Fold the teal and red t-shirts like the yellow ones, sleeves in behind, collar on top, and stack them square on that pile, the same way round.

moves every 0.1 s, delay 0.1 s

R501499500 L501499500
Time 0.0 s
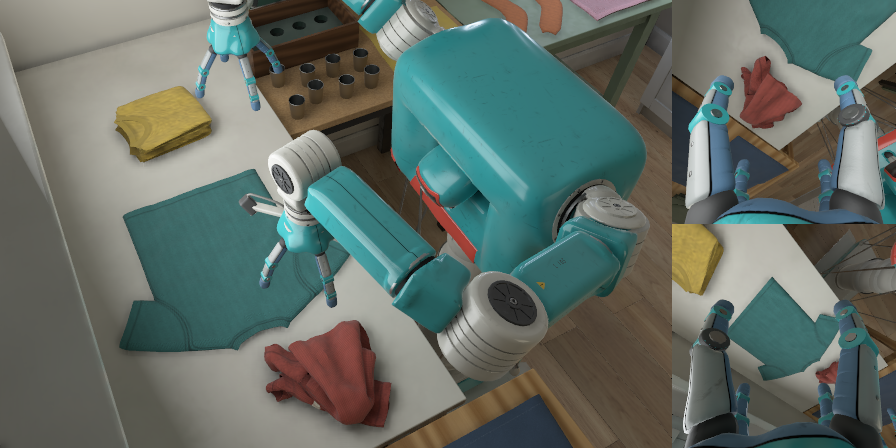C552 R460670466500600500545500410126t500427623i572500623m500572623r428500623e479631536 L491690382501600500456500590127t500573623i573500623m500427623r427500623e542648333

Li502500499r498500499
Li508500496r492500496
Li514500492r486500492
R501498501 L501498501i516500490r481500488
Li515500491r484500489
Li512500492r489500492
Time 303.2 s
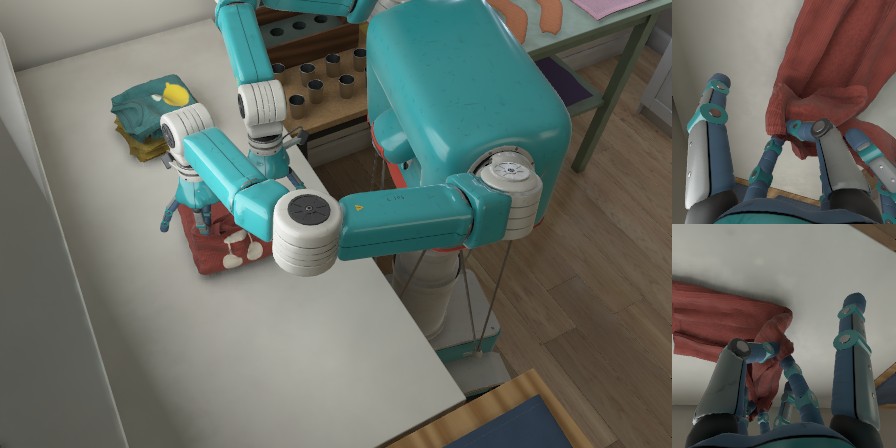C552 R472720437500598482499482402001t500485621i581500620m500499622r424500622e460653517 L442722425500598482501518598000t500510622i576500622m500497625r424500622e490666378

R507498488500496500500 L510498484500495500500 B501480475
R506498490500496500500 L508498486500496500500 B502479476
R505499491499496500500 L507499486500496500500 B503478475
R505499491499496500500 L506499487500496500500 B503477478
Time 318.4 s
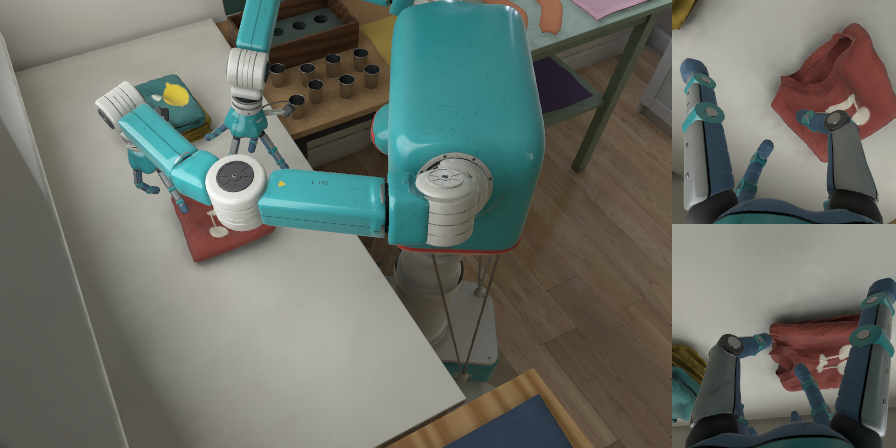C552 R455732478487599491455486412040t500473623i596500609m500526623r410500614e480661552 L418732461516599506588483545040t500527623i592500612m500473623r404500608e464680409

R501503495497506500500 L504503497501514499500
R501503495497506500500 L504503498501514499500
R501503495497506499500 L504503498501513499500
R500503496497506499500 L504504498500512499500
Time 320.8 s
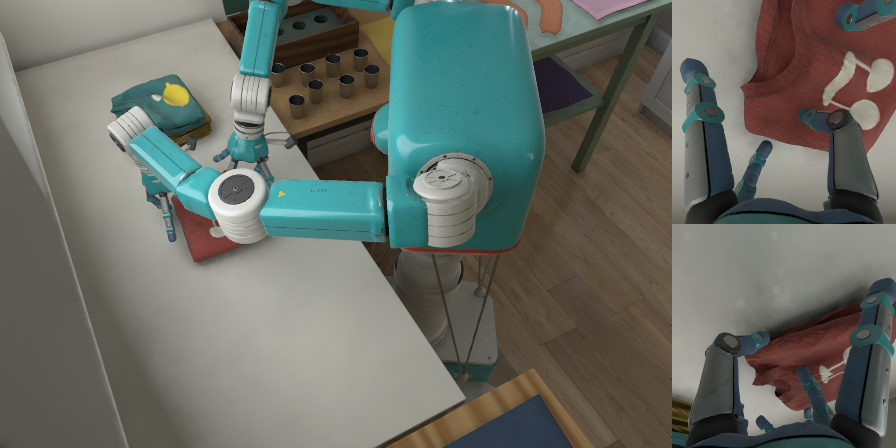C552 R455745472486598483437478426047t500470623i596500609m500530623r410500614e478670549 L423746458522598500598478500044t500529623i592500612m500472623r404500608e465687409

R500509499 L502508500
R499507499 L502507500
R500505499 L502505500
L502502500
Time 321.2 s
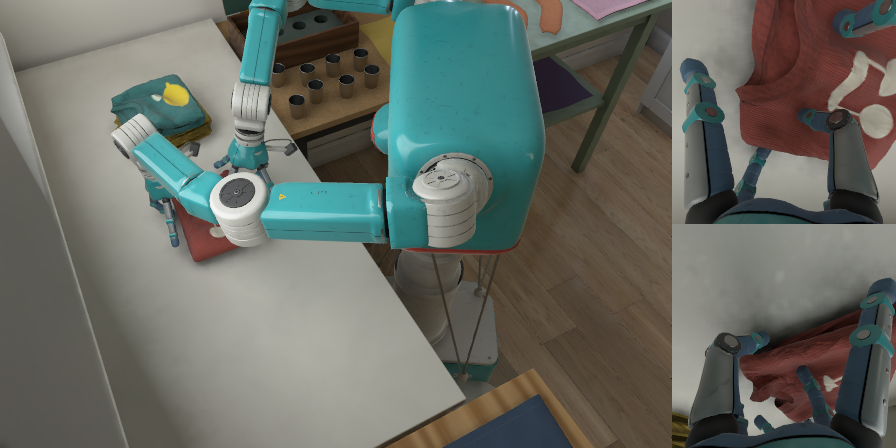C552 R454749472486598483437478426047t500470623i596500609m500530623r410500614e478672548 L423749458522598501598478500044t500529623i592500612m500472623r404500608e465689409

R501500500
hold
Rt500499500
hold
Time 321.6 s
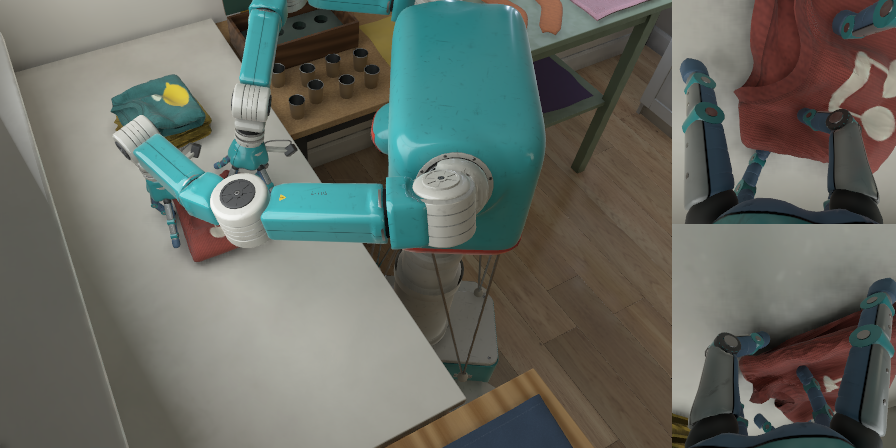C552 R454749472486598483437478426046t500471623i596500609m500530623r410500614e478672548 L423750458522598501598478500044t500529623i592500612m500472623r404500608e465689408

Rt500504500m500496500r494500495 Lt500496500m500504500
R500500499 L501499500t500495500m500505500
R499500498t500504500m500496500 L502500500t500495500
R499500498t500504500m500496500 L503500500t500495500m500505500
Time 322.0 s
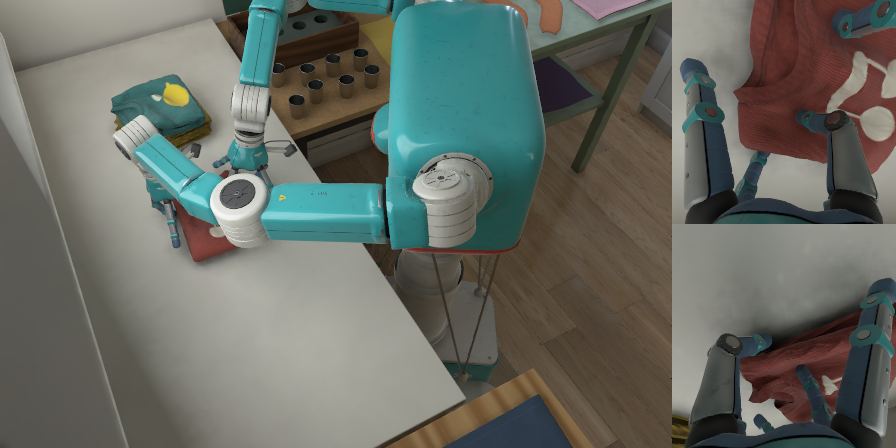C552 R454749471486598483437478426040t500474623i596500609m500527623r405500610e478673548 L424750458522598501598478500036t500525623i592500612m500475623r404500608e465690408

R499500498t500504500m500496500 L503500500t500495500m500505500
R499500498t500504500m500496500r499500499 L503500500t500495500
R500500498t500504500m500496500 L503500500t500494500m500505500
R500500498t500504500m500496500 L503500500t500494500m500505500
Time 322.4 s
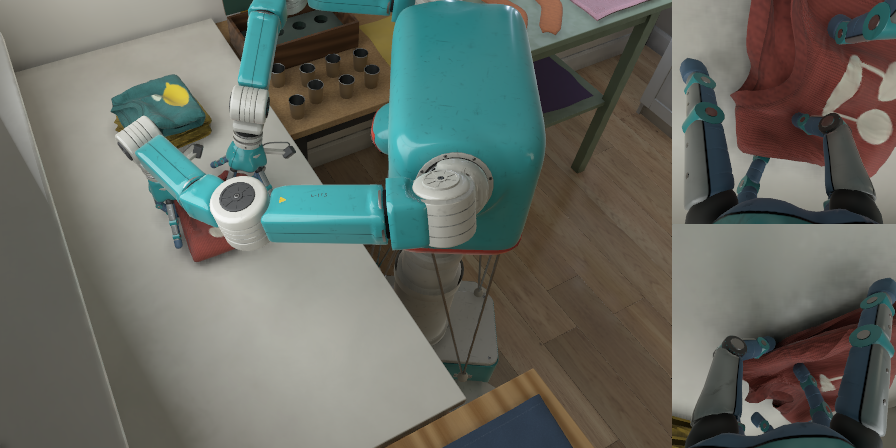C552 R454749470486598483437478426031t500479623i596500609m500523623r404500609e478673547 L425750458522598501598478500027t500520624i592500612m500480623r404500608e465690407

R499500499m500496500 L503500500t500494499m500505500
R499500499t500503501m500495500 L503500500t500494499m500505500
R499500498t500503501m500495500 Lt500494499m500505500
R499500498t500504501m500495500 L502501500t500494500m500506500
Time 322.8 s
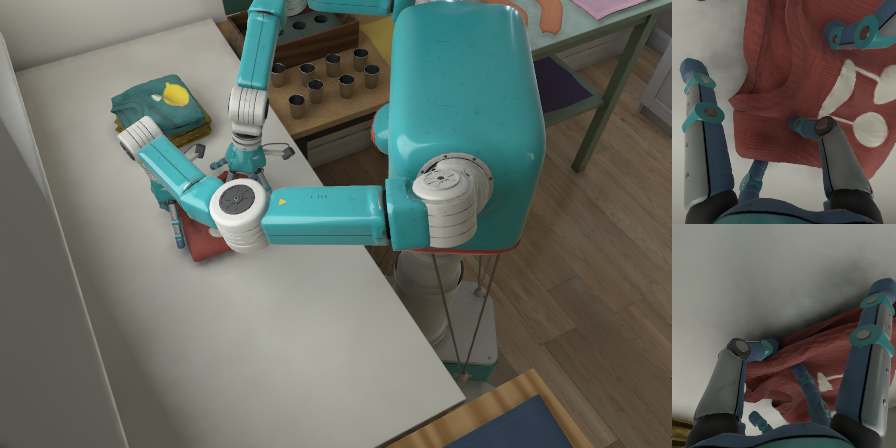C552 R453749470486597483437478426023t500483623i596500609m500520623r405500610e478674546 L426750458522598501598478500017t500514623i592500612m500484624r404500608e465690406

R499501498t500505500m500495500 L503501500t500494500m500506500
R499501498t500505500m500495500 L503501500t500500499m500506499
R499501499t500505500m500495500 L502502500t500501499m500507499
R499501499t500505500m500495500 Lm500507499
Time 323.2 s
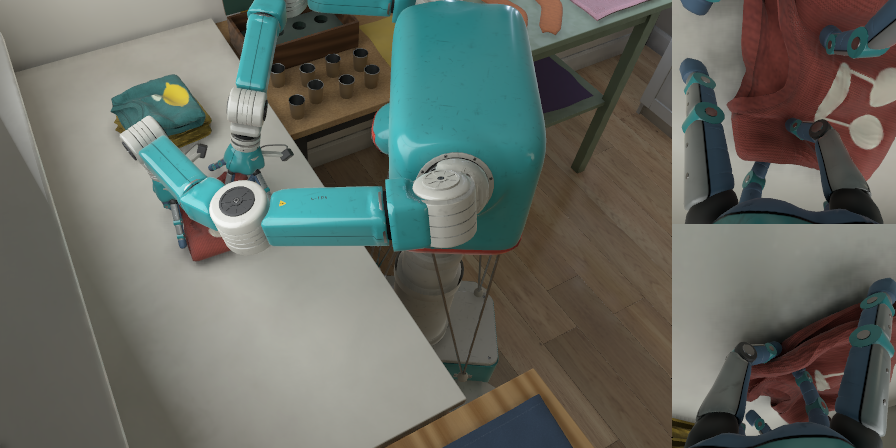C552 R452749469486597483437477426014t500488624i596500609m500515623r405500610e478674545 L426750458522598501598478500011t500512623i592500612m500489624r404500608e465690405

R500502499t500506500m500495500 Lm500507499
R501502500501500500500t500506500m500494500 Lm500507499
Rt500507499m500499500 Lm500508501
Rt500507496m500492496 Lm500509501
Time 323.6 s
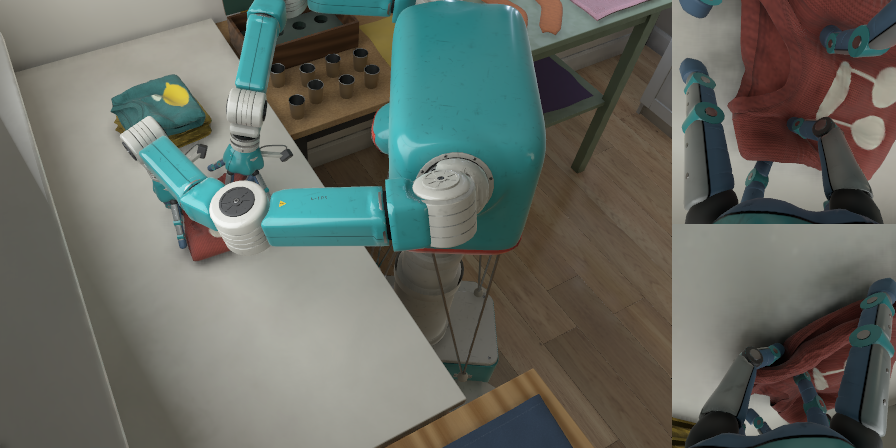C552 R452749469485597483437477426008t500492625i596500609m500514624r405500610e478674545 L426750458521598501598479500008t500514623i592500612m500493625r404500608e465690405

Rt500516490i498500501m500478487r501500501 Lt500495498m500512496
Rt500523483i496500504m500467477r504500503 Lt500484492i502500499m500522483r502500502
Rt500524482i493500505m500465473r506500505 L502502500t500476485i499500501m500531469r505500504
Rt500523482i494500505r506500505 Lt500474483i496500503m500533466r506500505
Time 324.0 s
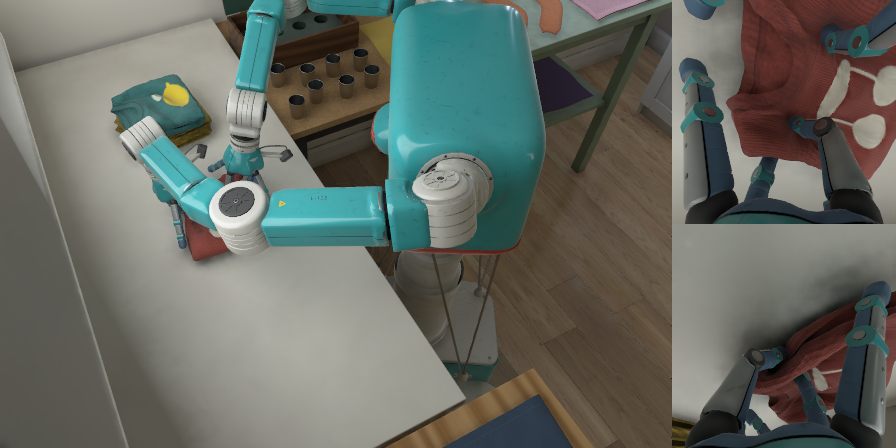C552 R452749469485597483437477426003t500496623i591500613m500512623r408500612e478674545 L427750458522598501598478500004t500513623i593500612m500496625r405500610e465690405

Ri495500504r505500504 Li494500504r506500505
Ri494500504r505500504 Li494500504r505500504
Ri496500503 Li494500504r505500504
Rr503500502 Li494500504r505500504
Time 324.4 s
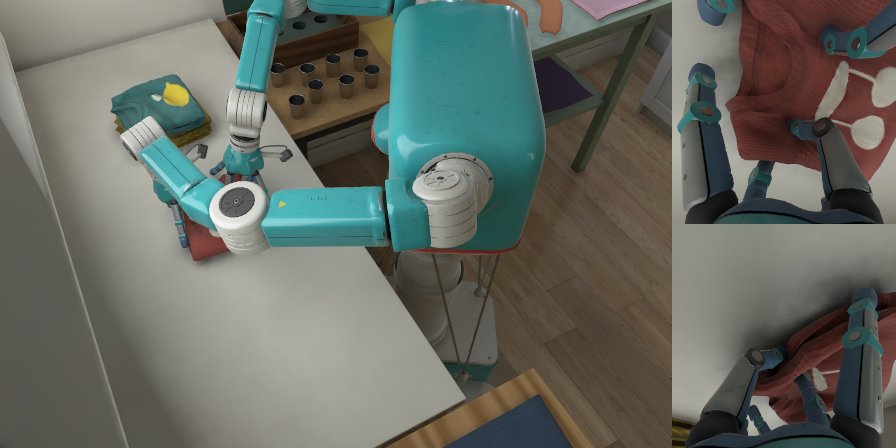C552 R452749469485597483437477426003t500496623i585500617m500512623r414500617e478674545 L427751458522598501598478501004t500512622i586500616m500495625r411500615e465690405

Ri498500501 Li494500503
R501499501i499500500 L501499499i495500503
R501496500r501500501 L501496499i496500502
R501493500i498500501 L501492499i495500502
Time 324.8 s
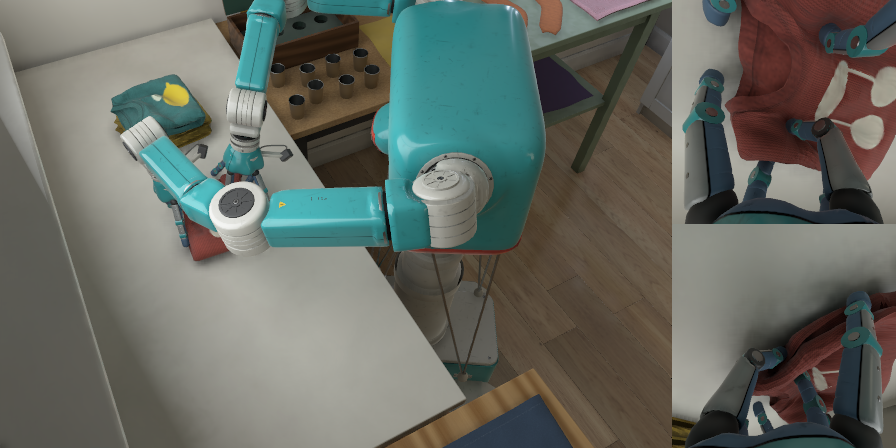C552 R452749469486597483437478426003t500496623i583500618m500512623r415500618e478674545 L427750457522598501598478501003t500512622i580500620m500495625r415500617e465690404

R501490500i495500503 L501489500i497500501
R501488499 L501487499i497500501
R502487499r499500499e501489500 L501486499i498500501
R502487499r499500499e501490500 L501487499e499497499
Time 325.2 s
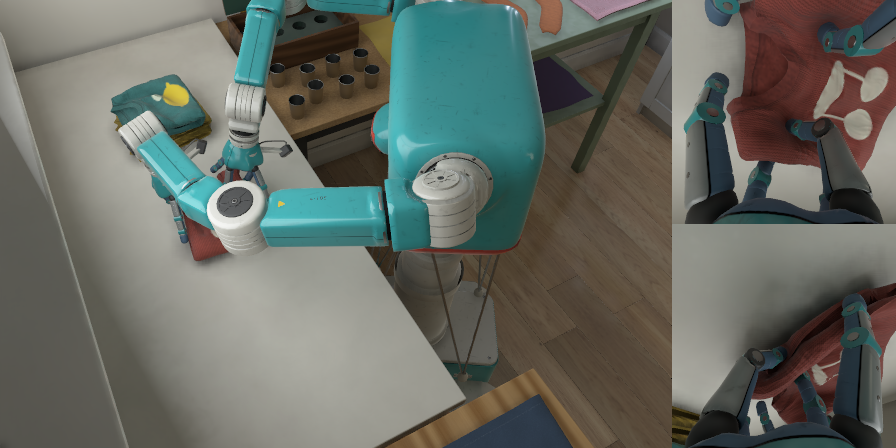C552 R452745468486598483437478426003t500496623i579500621m500512623r417500619e478670545 L427745457521598500598478500003t500512622i576500621m500495625r415500617e464687403

R501488499 L501488499
R501490500 L501491498
R500490500 L501490499
R501494500 L502494500
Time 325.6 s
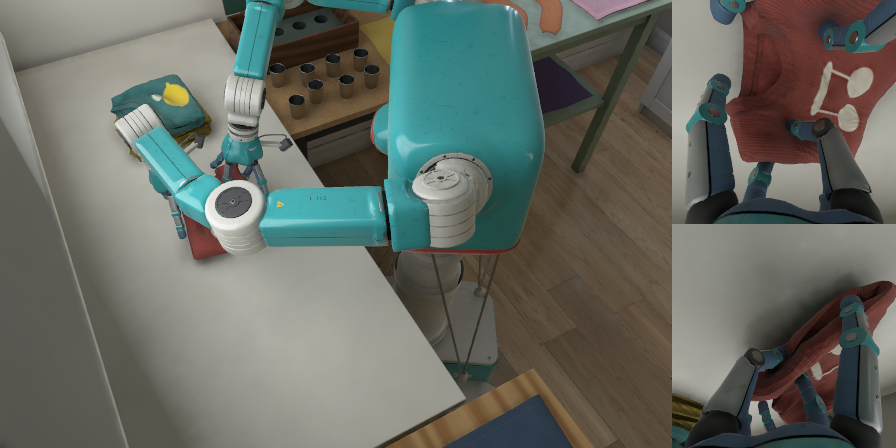C552 R453740468486598483437478426003t500496623i578500621m500512623r419500620e478668545 L427741456521598501598479501003t500512622i575500622m500495625r415500617e464686402

hold
L500498500
hold
hold
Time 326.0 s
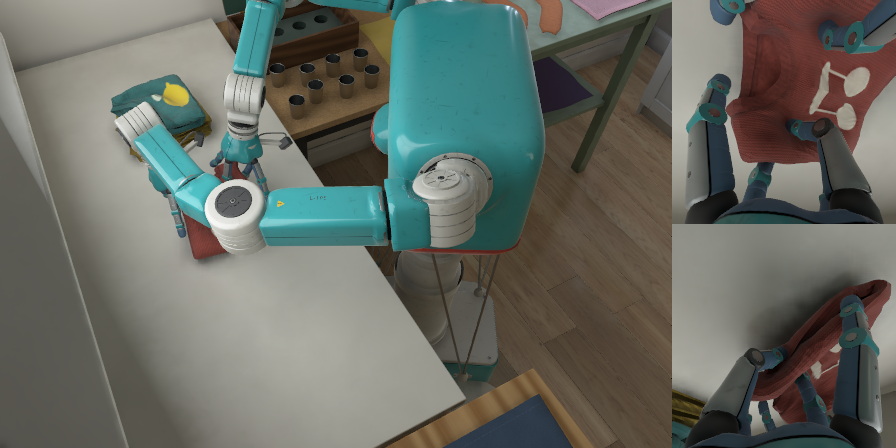C552 R452740468486598483437478426003t500496623i578500621m500512623r419500620e478668545 L427741457521598501598479501003t500512622i575500622m500495625r415500617e464686402

hold
L501499500
hold
hold
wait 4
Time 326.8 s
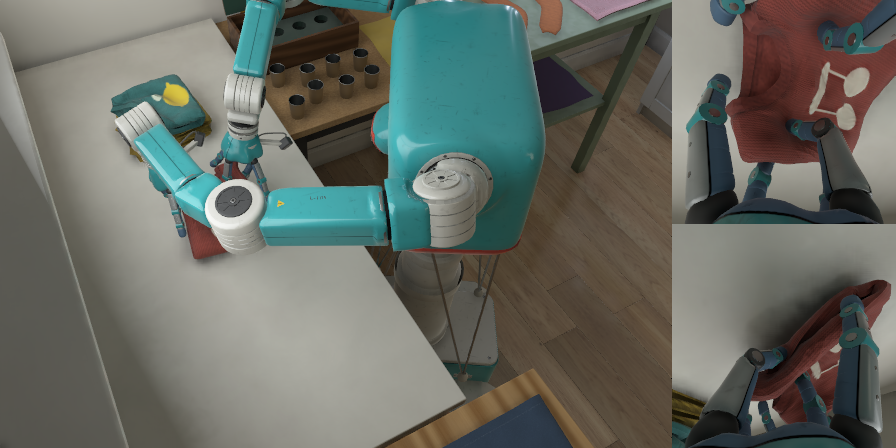C552 R453740468486598483437478426003t500496623i578500621m500512623r419500620e478668545 L427741457521598501598479501003t500512622i575500622m500495625r415500617e464686402

hold
hold
hold
hold
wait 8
